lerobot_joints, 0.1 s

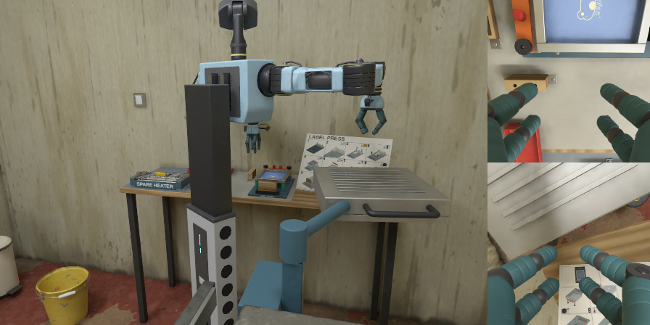R joints 88 88 -83 118 -88 94 99, 387 -385 1216, 0 0 -100, -35 94 0, 21, tips 19 -18 131, 19 18 131, -19 18 131, -19 -18 131. L joints 92 72 -122 131 -111 67 -82, 332 258 1050, 0 0 -100, -81 -59 0, 59, tips 18 38 131, 19 -38 131, -19 -37 131, -19 38 131. Torso joints 922. Base. Camera -789 -1119 1426, 59 77 -25, 79 -61 -2
{"right_j1.pos": 88.2, "right_j2.pos": 88.3, "right_j3.pos": -83.2, "right_j4.pos": 117.5, "right_j5.pos": -87.6, "right_j6.pos": 94.3, "right_j7.pos": 98.8, "right_grip.pos": 18, "right_thumb_x.pos": 18.5, "right_thumb_y.pos": -18.3, "right_thumb_z.pos": 130.8, "right_index_x.pos": 18.6, "right_index_y.pos": 18.4, "right_index_z.pos": 130.8, "right_middle_x.pos": -18.6, "right_middle_y.pos": 18.3, "right_middle_z.pos": 131.2, "right_ring_x.pos": -18.6, "right_ring_y.pos": -17.8, "right_ring_z.pos": 130.7, "left_j1.pos": 91.6, "left_j2.pos": 72.4, "left_j3.pos": -121.7, "left_j4.pos": 130.5, "left_j5.pos": -110.5, "left_j6.pos": 67.0, "left_j7.pos": -81.7, "left_grip.pos": 53, "left_thumb_x.pos": 18.5, "left_thumb_y.pos": 37.8, "left_thumb_z.pos": 131.2, "left_index_x.pos": 18.6, "left_index_y.pos": -37.5, "left_index_z.pos": 130.9, "left_middle_x.pos": -18.6, "left_middle_y.pos": -37.5, "left_middle_z.pos": 131.0, "left_ring_x.pos": -18.6, "left_ring_y.pos": 37.9, "left_ring_z.pos": 131.0, "t1.pos": 921.7, "forward.pos": 0.0, "left.pos": 0.0, "turn_left.pos": 0.0}

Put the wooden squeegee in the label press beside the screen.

{"done": true}
